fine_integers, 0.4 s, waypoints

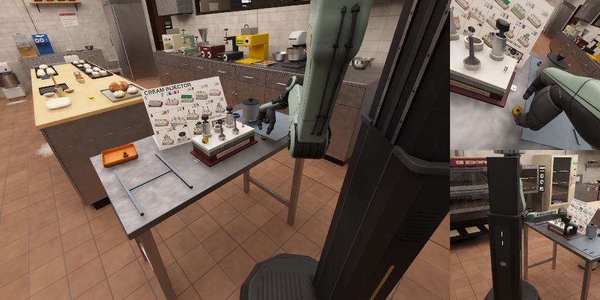R 191 -479 61, 14 10 -99, 61 -79 0, 24, tips 20 26 148, 20 86 150, 7 52 90, -13 48 80. Base. Camera 211 472 535, 16 -83 -53, -99 -15 -6
19061,-47948,6137,-29114,-9974,-2535,2372,1961,2611,14844,2014,8559,14964,749,5225,8965,-1344,4834,8014,0,0,0

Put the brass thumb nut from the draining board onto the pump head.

19125,-47846,1904,-29063,-10098,-2531,2382,1972,2600,14844,1992,8574,14960,736,5224,8973,-1344,4762,7961,-3,4,-2
